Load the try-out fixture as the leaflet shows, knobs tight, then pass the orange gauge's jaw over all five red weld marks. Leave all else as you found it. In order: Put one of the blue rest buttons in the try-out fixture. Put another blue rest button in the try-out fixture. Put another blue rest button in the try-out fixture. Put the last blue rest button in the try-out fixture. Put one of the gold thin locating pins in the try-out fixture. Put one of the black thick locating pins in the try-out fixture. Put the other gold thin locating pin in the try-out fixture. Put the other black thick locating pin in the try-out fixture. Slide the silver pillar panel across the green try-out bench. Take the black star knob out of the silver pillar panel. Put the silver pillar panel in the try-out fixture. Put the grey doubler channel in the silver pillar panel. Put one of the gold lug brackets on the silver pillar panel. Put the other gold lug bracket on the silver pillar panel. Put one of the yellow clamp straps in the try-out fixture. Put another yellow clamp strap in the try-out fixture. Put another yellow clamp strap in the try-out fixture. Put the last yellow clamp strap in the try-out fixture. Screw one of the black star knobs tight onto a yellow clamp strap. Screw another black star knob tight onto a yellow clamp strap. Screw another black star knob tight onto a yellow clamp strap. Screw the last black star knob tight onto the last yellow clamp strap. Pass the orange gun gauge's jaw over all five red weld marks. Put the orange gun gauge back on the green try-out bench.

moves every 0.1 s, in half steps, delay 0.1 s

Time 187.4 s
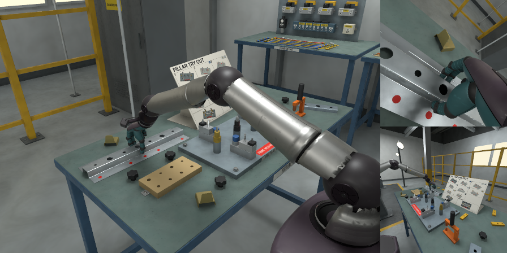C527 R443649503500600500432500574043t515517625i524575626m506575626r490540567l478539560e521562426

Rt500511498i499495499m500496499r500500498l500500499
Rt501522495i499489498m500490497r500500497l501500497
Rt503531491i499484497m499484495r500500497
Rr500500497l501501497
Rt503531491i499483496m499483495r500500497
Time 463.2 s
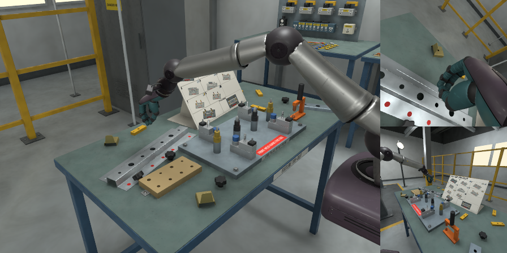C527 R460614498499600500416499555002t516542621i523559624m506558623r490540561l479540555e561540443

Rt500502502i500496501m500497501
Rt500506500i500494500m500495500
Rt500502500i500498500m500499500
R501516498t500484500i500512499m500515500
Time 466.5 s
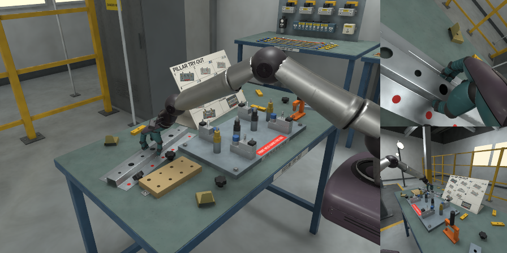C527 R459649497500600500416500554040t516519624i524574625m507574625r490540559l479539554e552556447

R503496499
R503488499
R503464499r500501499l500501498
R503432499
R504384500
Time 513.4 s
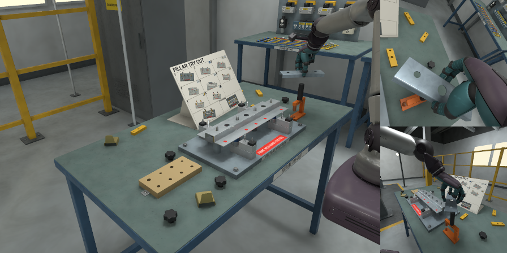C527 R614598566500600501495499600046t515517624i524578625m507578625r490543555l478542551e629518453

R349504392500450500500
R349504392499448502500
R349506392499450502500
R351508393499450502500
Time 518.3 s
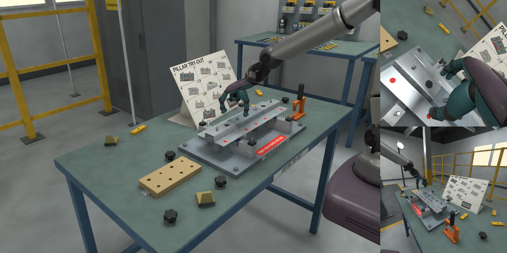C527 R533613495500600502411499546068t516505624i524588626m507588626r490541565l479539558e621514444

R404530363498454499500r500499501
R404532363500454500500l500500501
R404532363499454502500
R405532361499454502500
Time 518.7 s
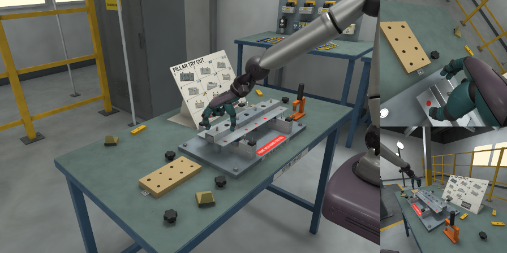C527 R518618474500600501402500522068t516505624i524588626m507588626r490540566l478539559e614515447

R405534361497454501500
R406538364498454499500
R412542374500458500500
R423548387500462500500
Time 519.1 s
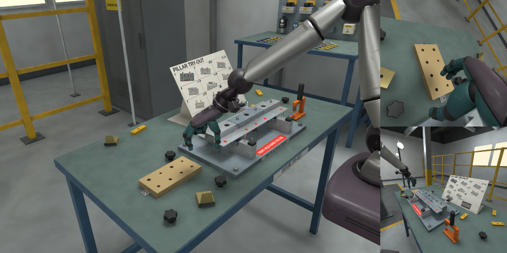C527 R503624453501600501400501497068t516505624i524588626m507588626r490540566l479539559e601520451

R439552412499470502500
R458552436499478502500
R477538462
hold
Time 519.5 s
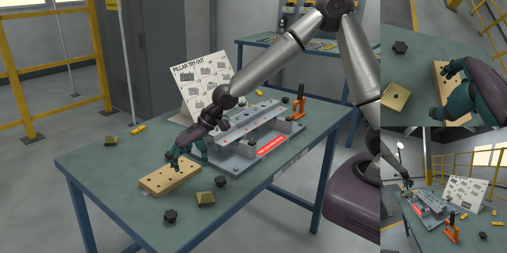C527 R494632441501600500401501483068t516505624i524588626m507588626r490540566l479539559e590525453

hold
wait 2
R502500501
hold
B495500500
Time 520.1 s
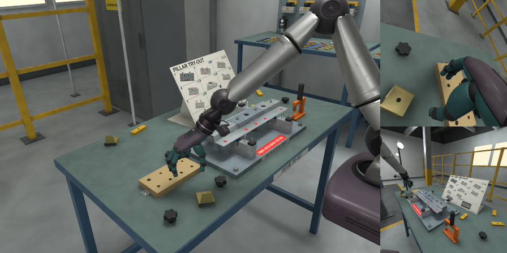C527 R494633440500600500402500483068t516505624i524588626m507588626r490540566l479539559e589526453

B483500500
B468500500
B458500499
B458500499
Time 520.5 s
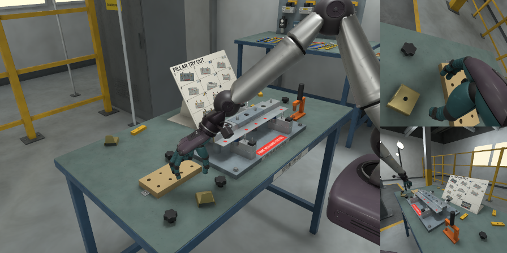C527 R500633434500600500402500483068t516505624i524588626m507588626r490540566l479539559e597525445

B470500500
hold
hold
hold
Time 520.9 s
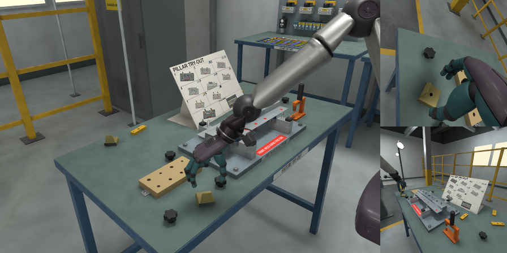C527 R508633426500600501401500483068t516505624i524588626m507588626r490540566l479539559e602526440

hold
hold
hold
hold
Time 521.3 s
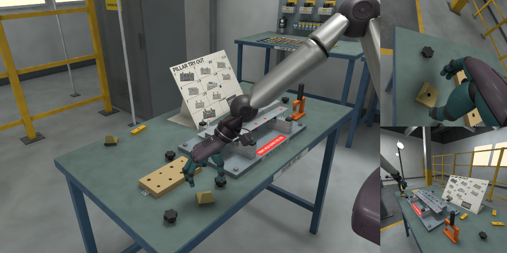C527 R507633427500600500401500483068t516505624i524588626m507588626r490540566l479539559e602526440

hold
R500518500500502500500
R499538502500504500500
R497562501
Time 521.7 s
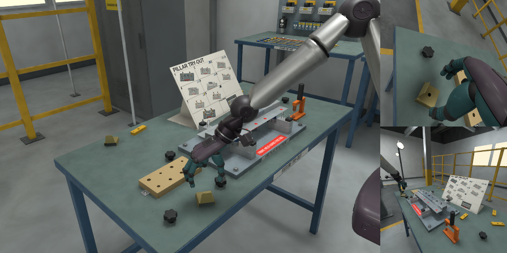C527 R507635427500600500401500484068t516505624i524588626m507588626r490540566l479539559e600526440

R499572502
R500572500500502500500
R503564499t499505500i500496500m500495500
R503544499
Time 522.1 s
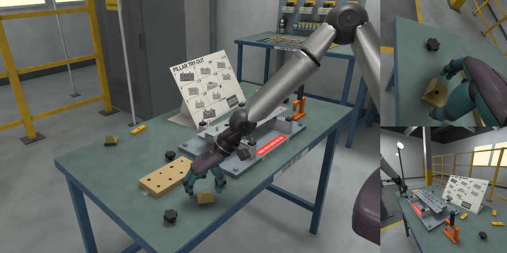C527 R506647427500600500401500485066t515506624i524587626m507587626r490540566l479539559e593531441

R503526499t500505500m500495500
Rt500504500i500496500m500495500
Rt500504500i500496500m500495500
Rt500504500i500495500m500494500
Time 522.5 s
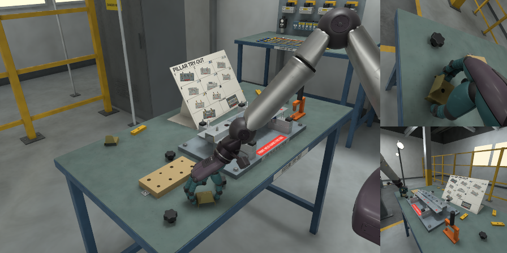C527 R506650427500600500401500485054t515512624i524582626m507580626r490540566l479539559e591533441

Rt500504500i500495500m500494500
Rt500504500i500495500m500499500
Rt500499500i500494500
Rt500501500i500499500m500498499
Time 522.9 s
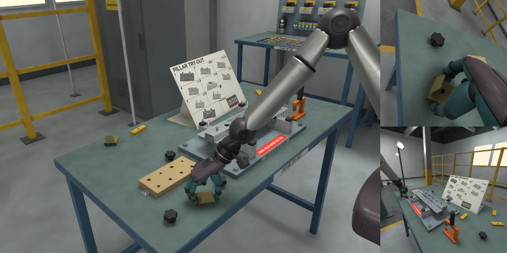C527 R506650427500600500401500485049t515513625i524577626m507578626r490540566l479539559e591532441

Rt501509499i499496499m499493498r500500499l500500499
Rt501519497i499493498m499490497r500500497l501500497
Rt502524496i499490498m499489497
Rt501523496r500500497l501501497
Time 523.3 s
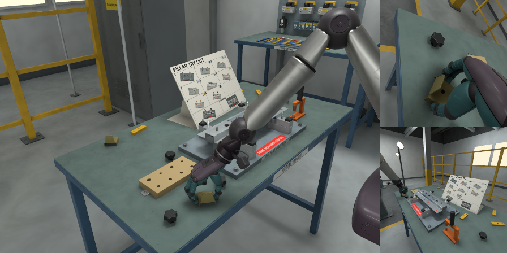C527 R506650427500600500401501485046t515514624i523576625m506576625r490540563l479539557e591533441

Rt501523496i499489498m500488497r500500497l501501498
R504496502l500500498
R505478507499502502500r500500497l500500498
R506454517499506502500
R511432538499516502500r500501497l500501498
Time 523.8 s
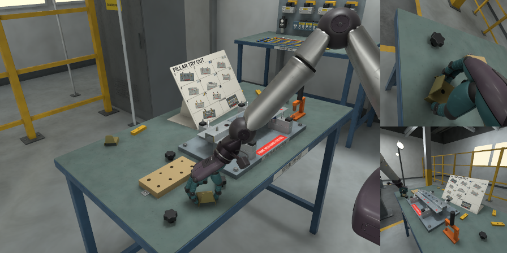C527 R506649427500600500401500486046t515514624i523576625m506575625r490540560l479540554e593531442

R516418562500526500500
R523408590500538500500
R528404611500546500500r500501498l500501499
R531404627500554500500
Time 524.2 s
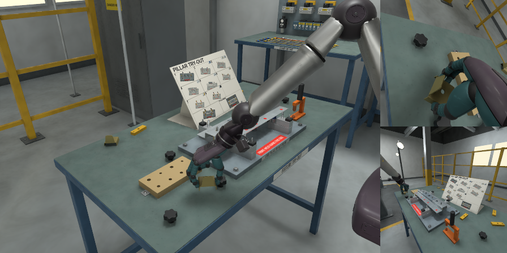C527 R508637437500600500400500500046t515514624i523576625m506575625r490541558l479541552e602524437

R532406632500556500500
R532408636500558500500r499501499l500501499
R532410636502558501500
R532418632502556501500
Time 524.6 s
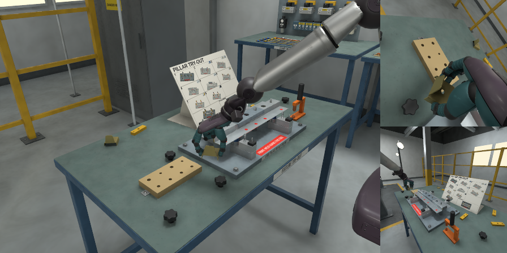C527 R513622458500600500405500530046t515514624i523576625m506575625r490542556l478542551e609518430

R530430624502552501500
R529448614502548501500
R525468603500544500500
R523492586500536500500
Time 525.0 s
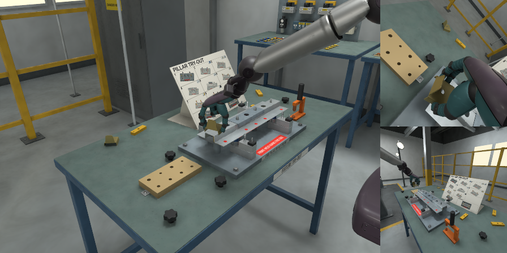C527 R517612478499600500417499556046t515514624i523576625m506575625r490542556l478542551e608516427

R519516570500530500500
R514538549502520501500
R509552530503514499500
R506542515
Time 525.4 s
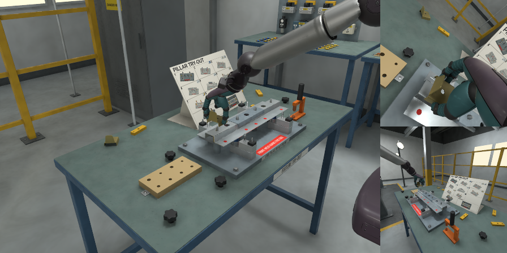C527 R519615489499600500427499568046t515514624i523576625m506575625r490542556l478542551e604518428

Rt500523496r500501500
R504508502
R504502500
hold
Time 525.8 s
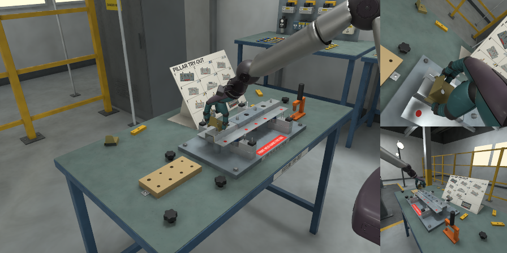C527 R520619490500600501428499570046t514514624i523575625m506575625r490543556l478542551e602519428

hold
R501508498
R501514498502502501500
R501520498
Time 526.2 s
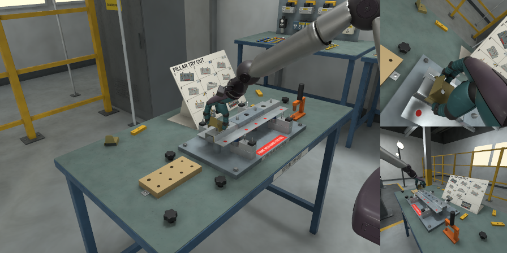C527 R520620490500600501428499570046t514514624i523575625m506575625r490543556l478542551e601520428

R501522498
R502520501
R502520501
R503520499
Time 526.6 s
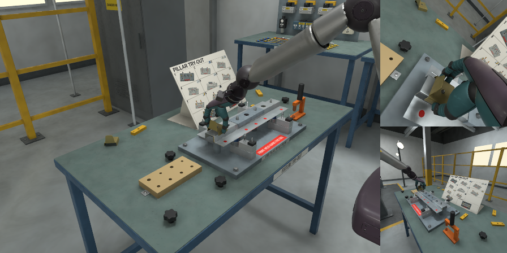C527 R519623490500600502429499570046t514514624i523575625m506576625r490543556l478542551e599521428

R503518499
hold
hold
hold
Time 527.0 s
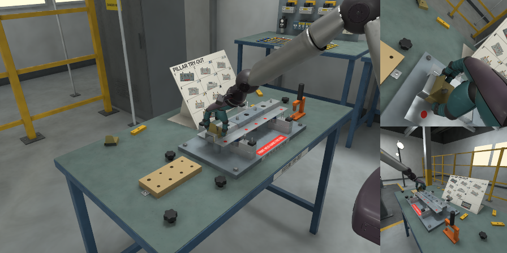C527 R519626490499600502429498570046t514515624i523576625m506576625r490543556l478542551e598521429

R504500497t501517497i500492499m500491498
R503494499t500506500i500497500m500497500
R503474499t500499500i500501500m500501500
R499450497t500497500i500503500m500503500
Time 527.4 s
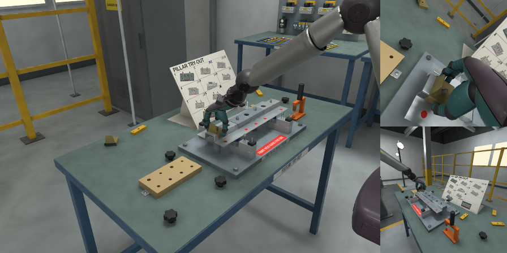C527 R519625490500600502429499570048t514514625i524577625m506577626r490543556l478542551e598521429

R493426496500496500500t500495500i500505500m500504500
R485414494500492500500t500493500i500508500m500509500r500498504l500498503
R473418492500488500500t500496500m500507500r500499503l501497505
R460428489500484500500t501497500i500505500m500505500r500498507l501497505
